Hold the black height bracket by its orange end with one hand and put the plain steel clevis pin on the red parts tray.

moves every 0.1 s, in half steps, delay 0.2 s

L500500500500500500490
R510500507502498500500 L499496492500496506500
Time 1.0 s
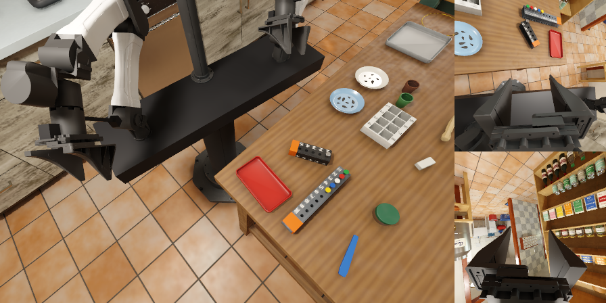C562 R419614292504556417598481492075 L545614386500576435434452443075

R525502516504494502496 L499490482497488516482
R554508530510486507500 L502492464498474528500
R589518542515474511500 L506494442502460538491
R617526554519466517500 L507496422503446552500
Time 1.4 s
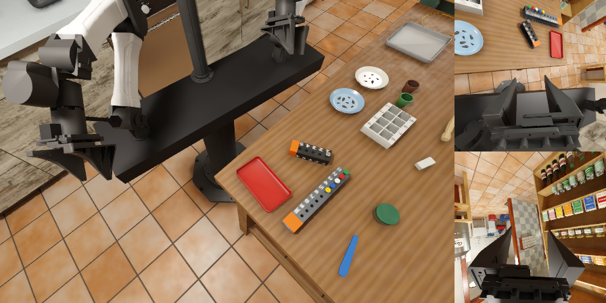C562 R421614292505556417598482494071 L546614386501577436436451440055

R632530561521464521497 L510498406502432564490
R644526560515464521500 L513496395499422572500
R655516550509466517500 L515498387497412576500
R659514544505466514500 L518500383495406576500
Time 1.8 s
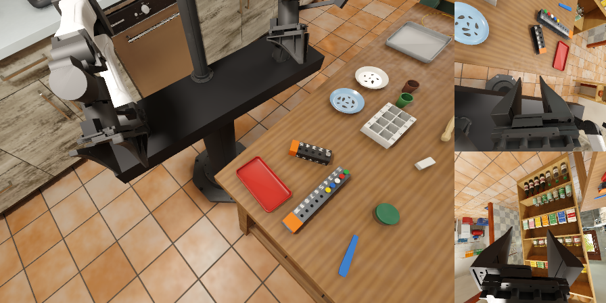C562 R442618300523563426597487520068 L550617379505582443462448423036

R664514541501466510500 L516502383495400574500
R674514541500458506500 L518508385497398572500
R687518548500448504500 L521508387497394570500
R695518553500440500500 L525514397502390568500
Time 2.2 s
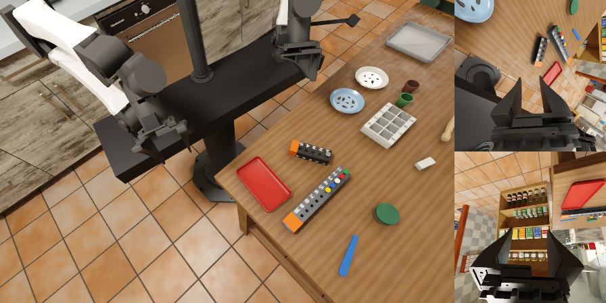C562 R464623310533572439590496543068 L554620365504586449512449415036

R699516555498438496500 L524522411508386565500
R705516559499434492500 L521530417512384563500
R706518562499432490500 L521536419514382561500
R706524564499430488500 L521542423514382559500
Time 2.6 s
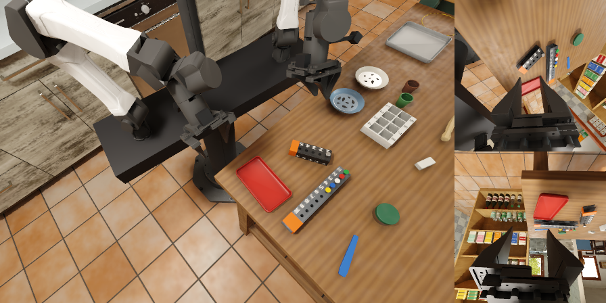C562 R488630318542576451576501565068 L559622351504588453562461432036

R706532566497430488500 L521548427516380555500
R704540563497436486500 L519558429515384551500
R696548561495444486500 L517568429515392547500
R679552550 L515572429510410539500
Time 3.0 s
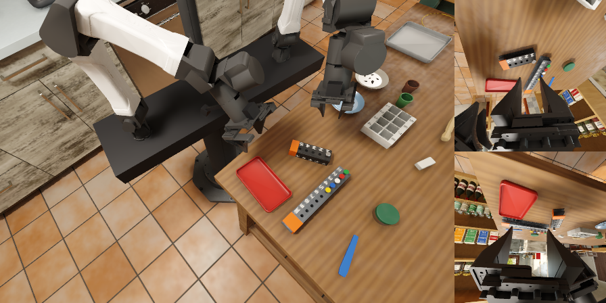C562 R513636327554576465554500584068 L563627337505591460594482470036

R652552534497478486500 L515574429502434528500
R621548520497490488500 L509572447499454520500
R588540508 L502568468499472512500
R562528504 L501554478497484508500
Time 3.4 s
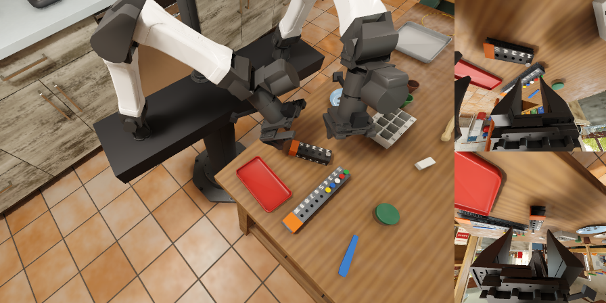C562 R536645333561575475538500592068 L566637328505594466600498508036

L501540486498490506500
R532504502
hold
hold
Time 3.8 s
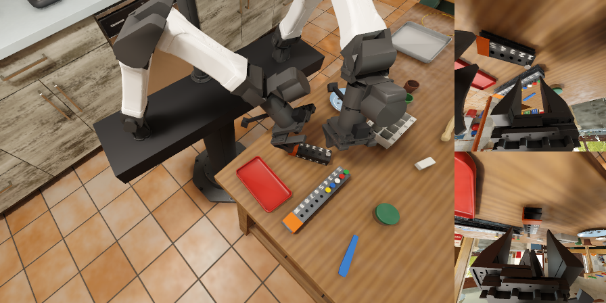C562 R542650333562574475538500593068 L567642325505594465599500515036

R524500506498496494500 L498528496504496502500
R525508510498492496500 L495528490506494498500
R530520508498490496500 L493536482506494496500
R534534506498488498486 L492550471506492496500
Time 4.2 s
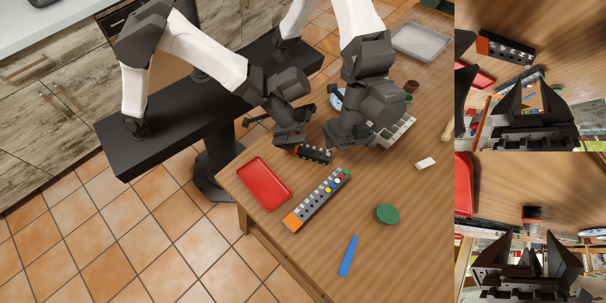C562 R543650333563573475538499593068 L567643324505593465599500516036

R534542500 L496560472506492496500
R534544494 L493572486508494497500
R533538490 L494574494
R533528490 L498566496504496496500
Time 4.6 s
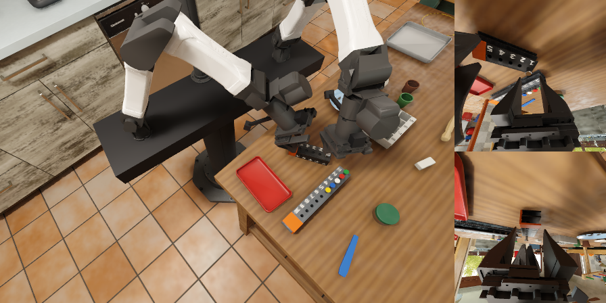C562 R545654334563574476535500594054 L566649323506595469598499518036

R533518492 L498554496
L498544498504496498500
hold
R521500491500498494460
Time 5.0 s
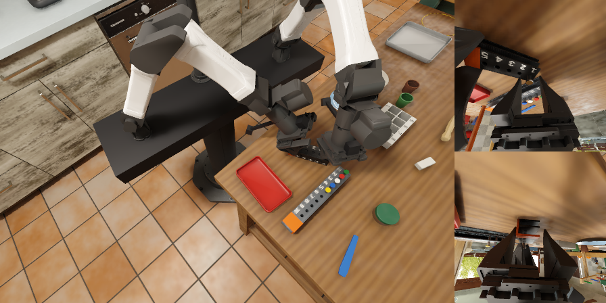C562 R546659333563574477533500594054 L565654323507595471598498518036

R519500491500498496460
R518502497500498496460 L496534498
hold
hold
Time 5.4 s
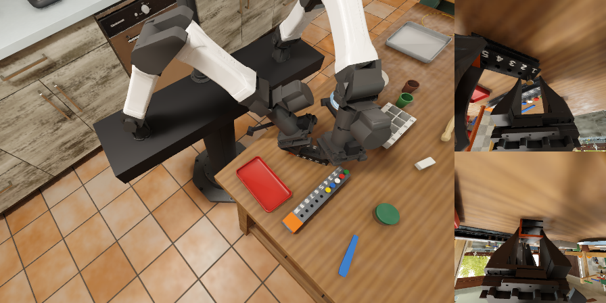C562 R547659333564573477534501594040 L566654323507595471598498519036

hold
R518502497 L496534500504498498464
hold
L500534500
hold
L498524500
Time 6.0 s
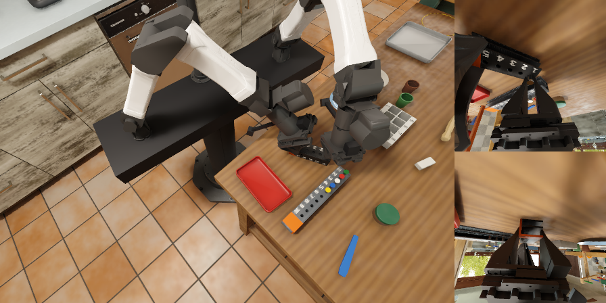C562 R547659332564573477534501594040 L565654322508595470598498519012

L498488498500498500500
L496450494498498498500
L496428494496498498500
L494410494
L490396495
R516490499500498494500 L478392493494502500500
R512448497499498488500 L453406487498510502500
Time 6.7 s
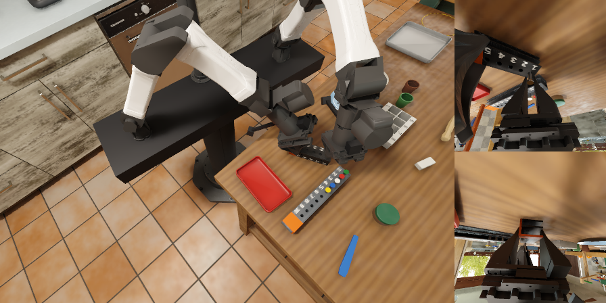C562 R547659333564573477534501594040 L566651323508595471598497520012

R502406498497498482500 L421426479500520504500
R474380500497488478500 L394448473502532506500
R443364506496476476500 L374474470502540506500
R421364513494460472500 L362502459500544506500
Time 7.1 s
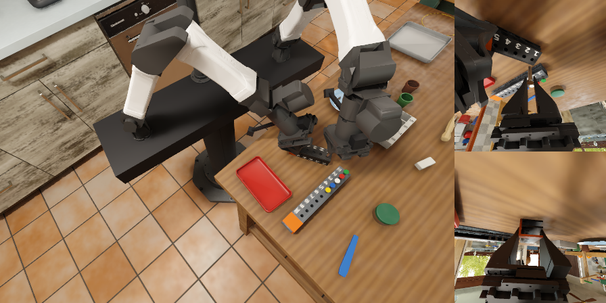C562 R547658332564573477534501594040 L563641320508595470599498517012

R413376514492448465500 L357528449498544504500
R405404516490440467500 L355548444496544504500
R398432521490436471500 L357558443494540502500
R396456527491434477500 L372560442490534501500
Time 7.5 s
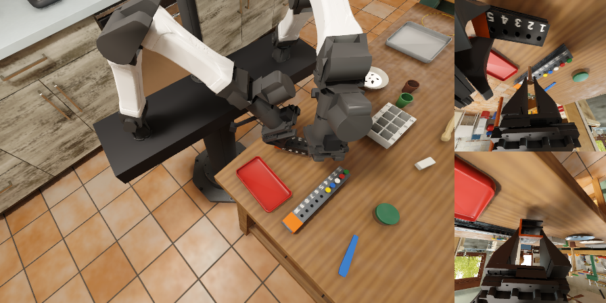C562 R532649335566574484523500597040 L545636314501594465600499500012

R404464530495438482500 L390558441488526501500
R432462526495446482500 L417552449490514501500
R459458521495456480500 L445544456
R487460515 L468530464492500501500
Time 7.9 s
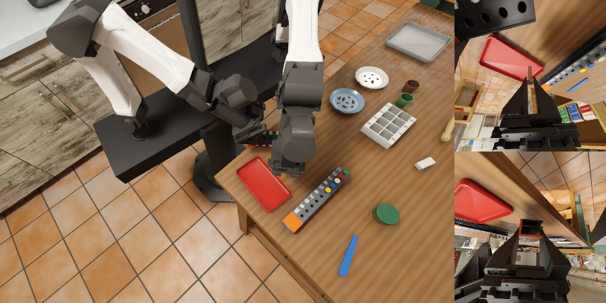C562 R511649337567574501499500600040 L526643309495594466599499483012

R505460510
R518462505497484480500 L491510477
hold
hold
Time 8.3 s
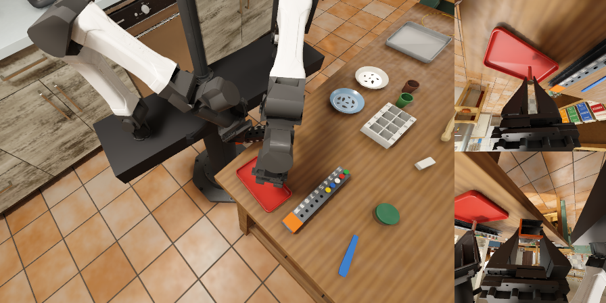C562 R503648340567574511484500599040 L520648305493593464598499479012

L507536492500496498508
L518562497504494496500
L518570495
L514574493
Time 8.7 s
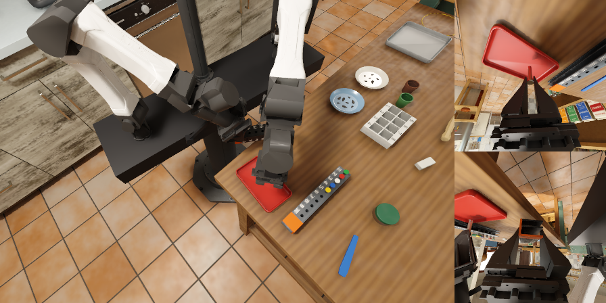C562 R502649340566574512481501598040 L520648305493593463598499480013

L509564483508496495508
L504548470508496495500
L499542458506496496500
L498556462
